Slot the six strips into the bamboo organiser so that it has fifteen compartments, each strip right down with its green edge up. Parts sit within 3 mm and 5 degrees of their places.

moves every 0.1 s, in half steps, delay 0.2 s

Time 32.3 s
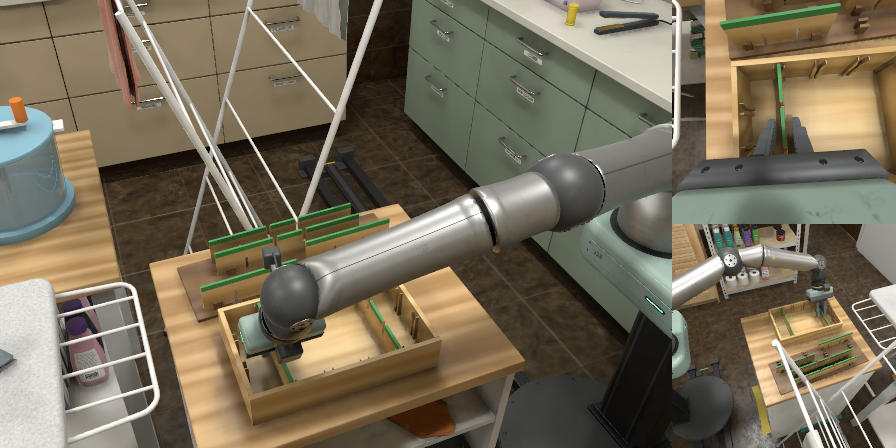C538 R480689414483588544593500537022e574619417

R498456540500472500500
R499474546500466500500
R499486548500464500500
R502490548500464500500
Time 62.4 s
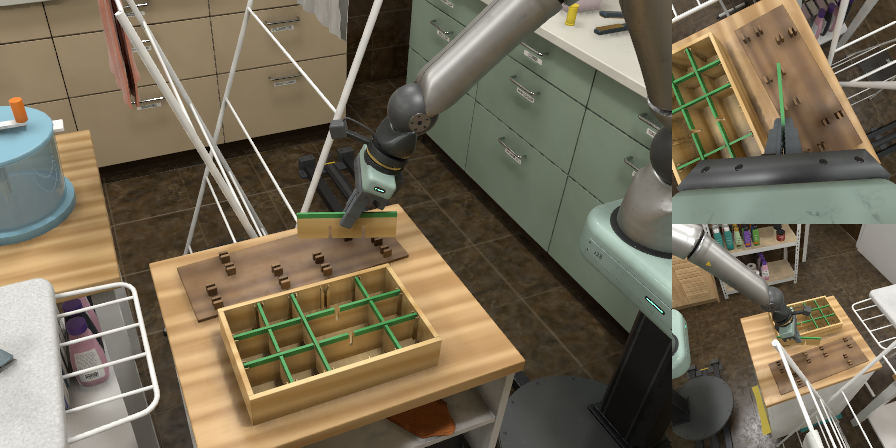C538 R507671464457591501502500600003e600559469

R497502456502538501500
R499500458500538500500
R499500458500538500500
R499502458500538500500
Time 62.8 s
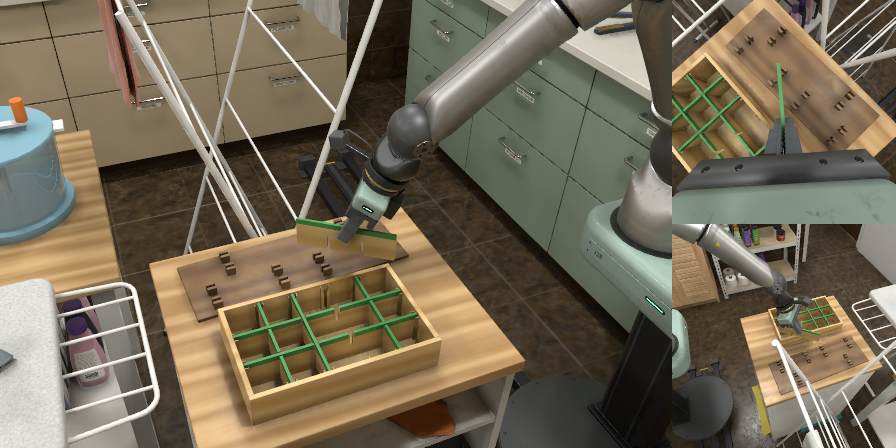C538 R506671453460590515534500594003e601562449

R497504456500536500500
R499504458500536500500
R500502456500538500500
R500504456500538500500
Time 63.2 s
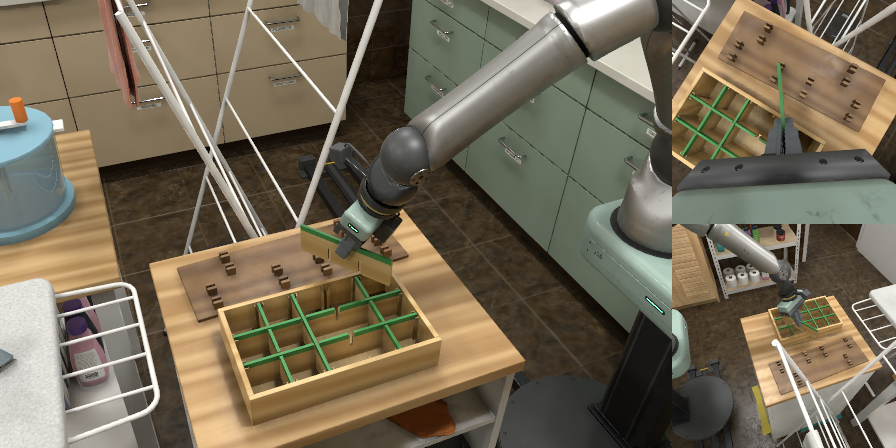C538 R506671445465590524556500583003e600566440

R500506456500538500500
R500506456500536500500
R500508456500536500500
R500510462500532500500
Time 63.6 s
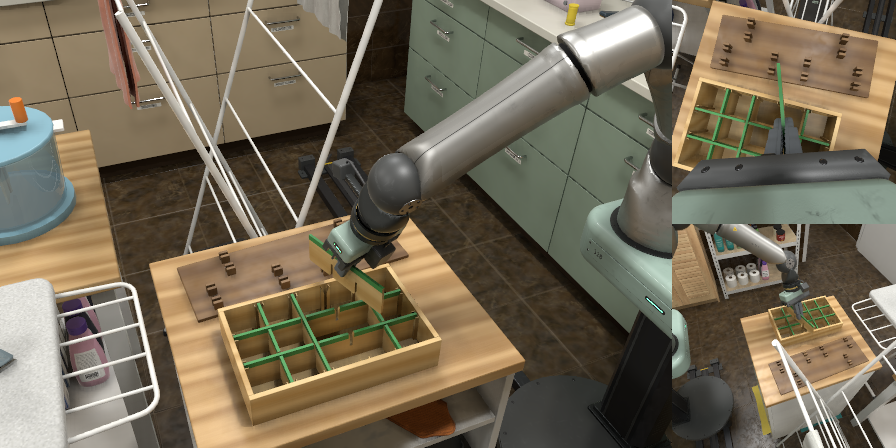C538 R506672435473590533578500563003e599573429

R501512467500528500500
R501514477500520500500
R499516486500510500500
R499510494500504500500
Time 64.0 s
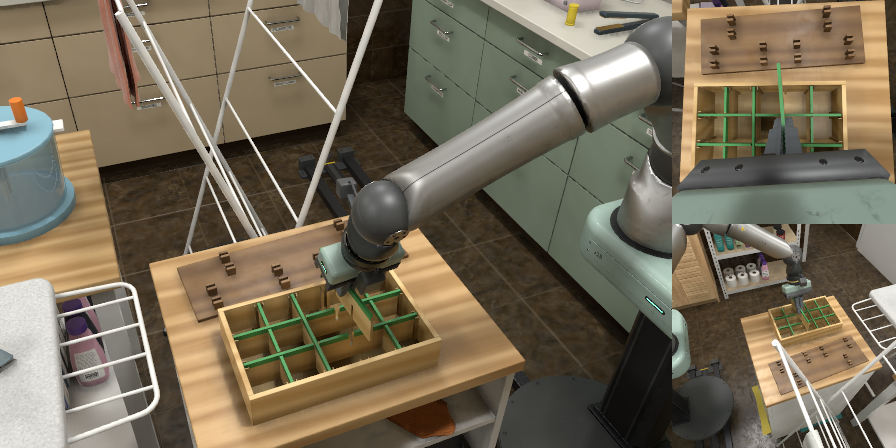C538 R506674426483590539592500540003e595582421

hold
hold
R500506500
R498510499500502500500
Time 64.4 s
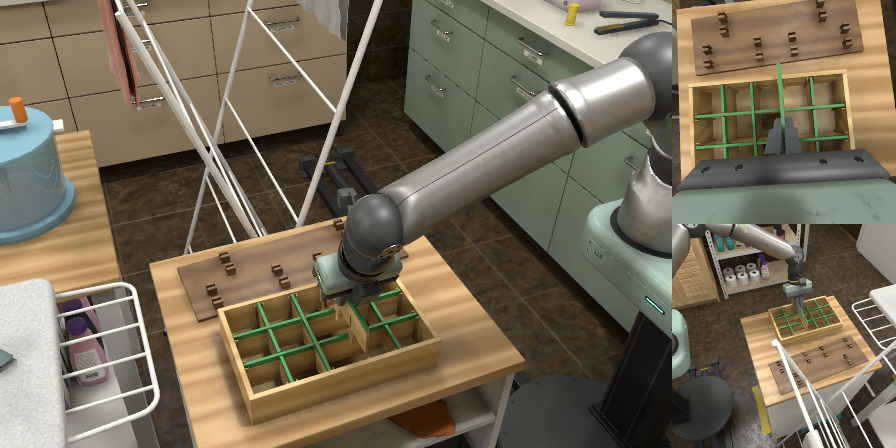C538 R506676425484590540593500537003e595583420

R498514499
R500518500
R500522500
R500528500
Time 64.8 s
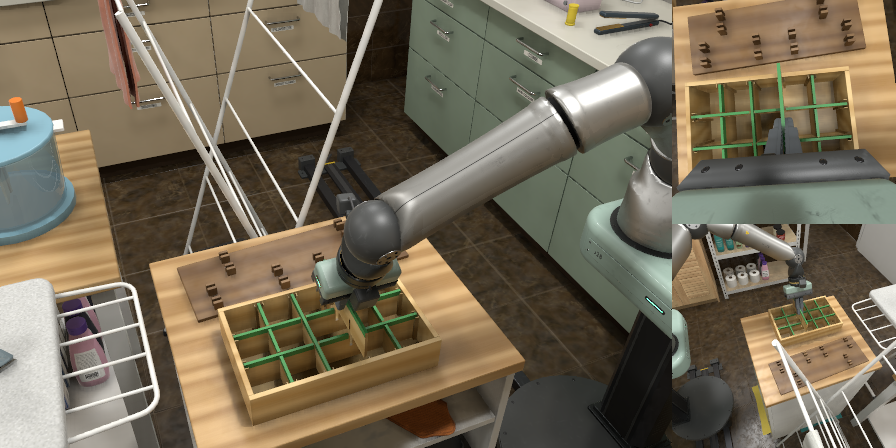C538 R506678424485590540593500536003e594585419

R500532500
R500534500
R500534500
R500532500
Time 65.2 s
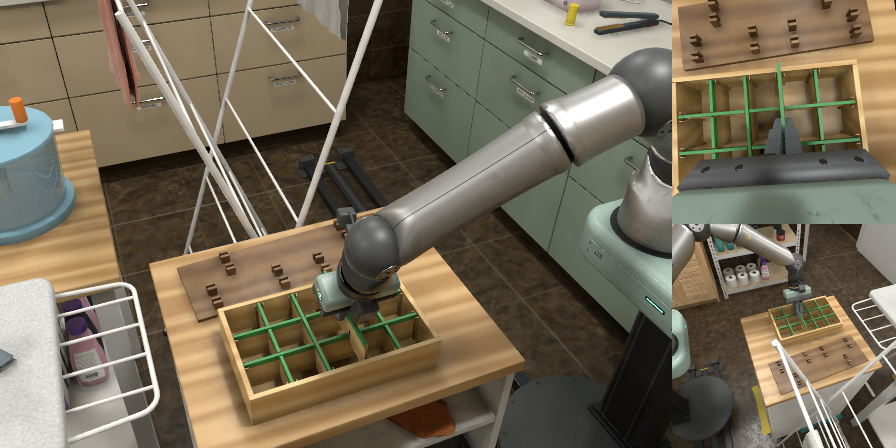C538 R506686424485590540593500536003e592588417

R500526500
R500518500
R500510500
R500504500
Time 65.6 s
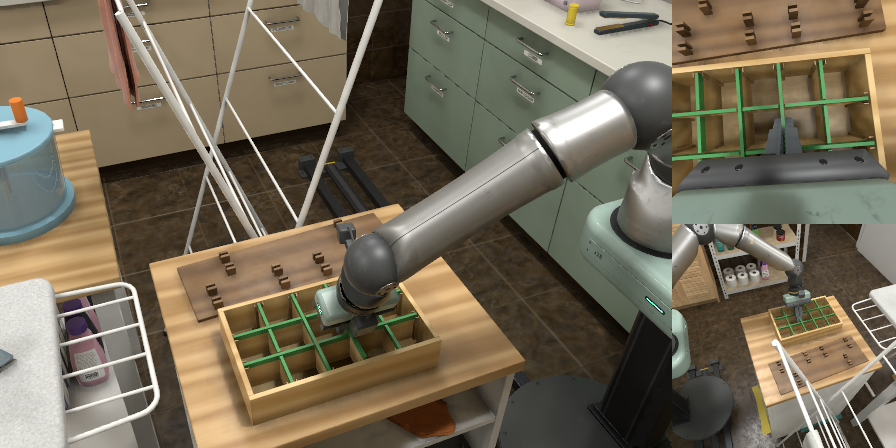C538 R506691424484590540593500536003e591591416

hold
hold
R500504500500500500519
hold
hold
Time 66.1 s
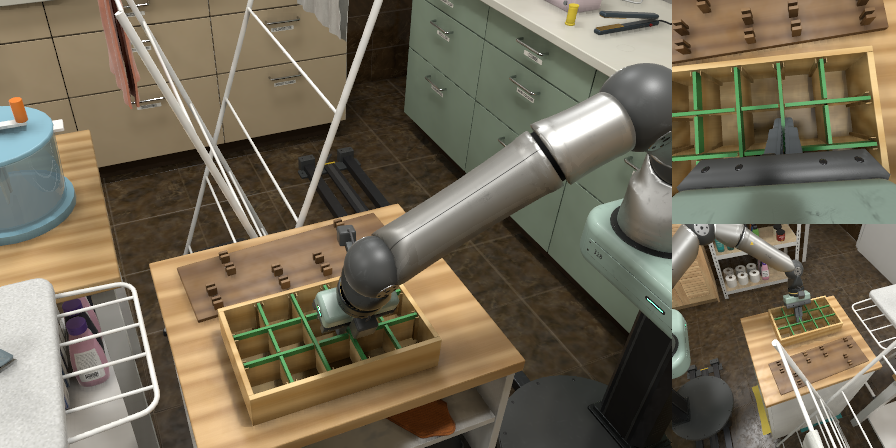C538 R506692424484590540593500536006e590591416

hold
R500488500
R500472500
R501454498
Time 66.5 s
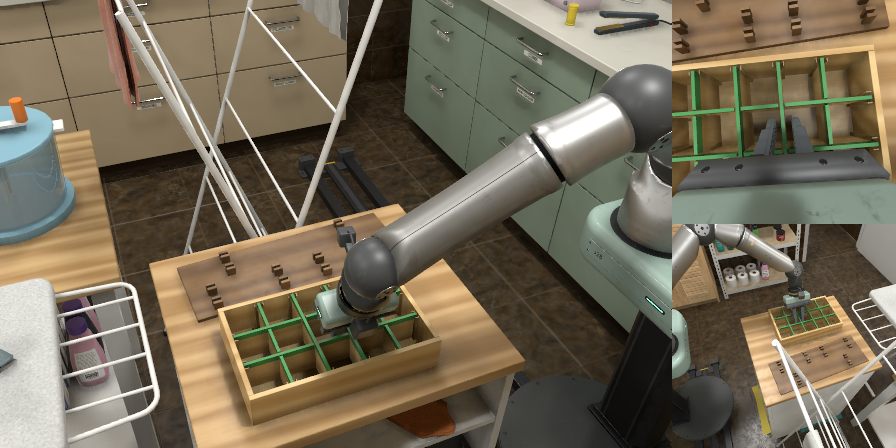C538 R506692424485590540593500536022e590592416

R502436494
R506422484
R510418472
R512422466
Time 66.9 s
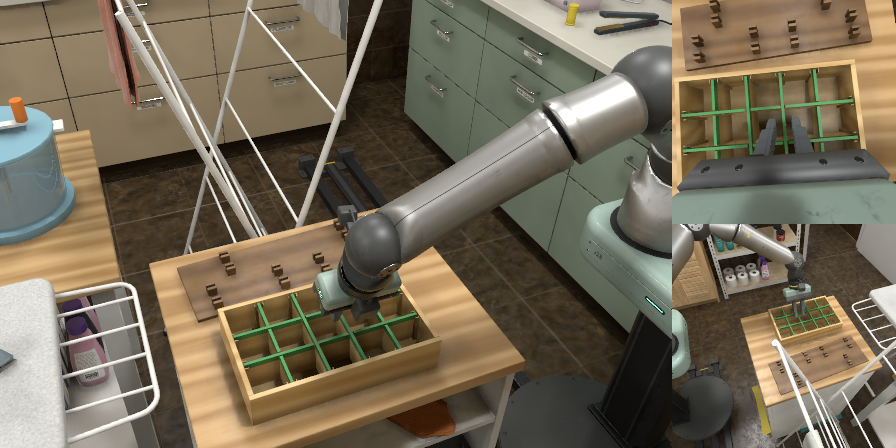C538 R506680424484590540593500536022e593587418

R514430467
R511444470
R508460478
R503476487
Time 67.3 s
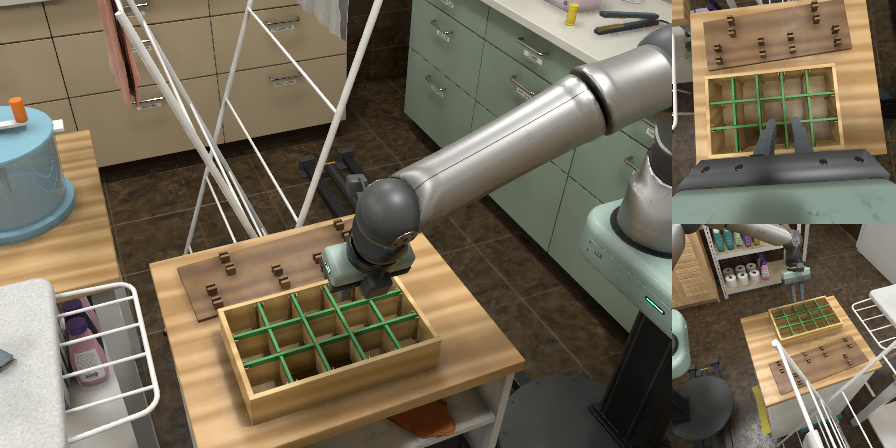C538 R509663416484590540593500536022e600580419

R502490494
hold
hold
hold
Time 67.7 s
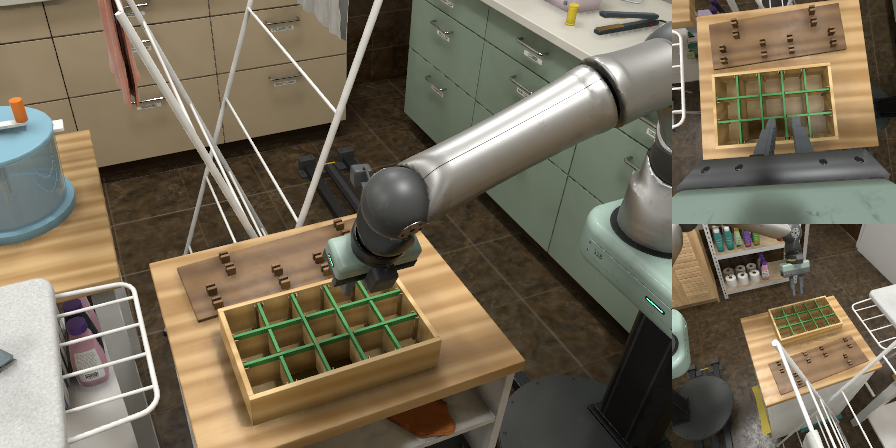C538 R510659414484590540593500536022e600579419

hold
hold
hold
hold
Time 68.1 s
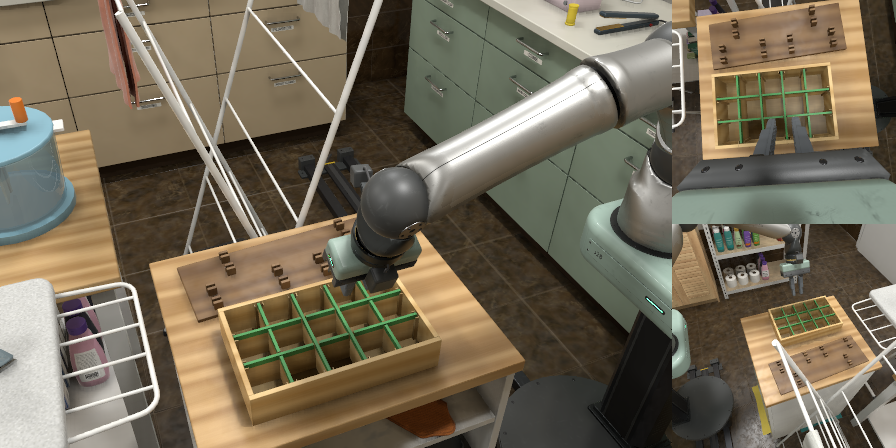C538 R510659414484590540593500536022e600579419

hold
hold
hold
hold
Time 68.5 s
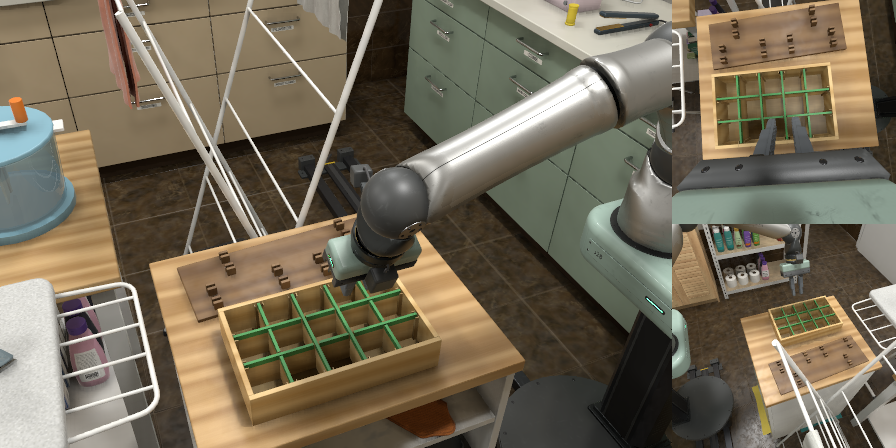C538 R510659414484590540593500536022e600579419

done
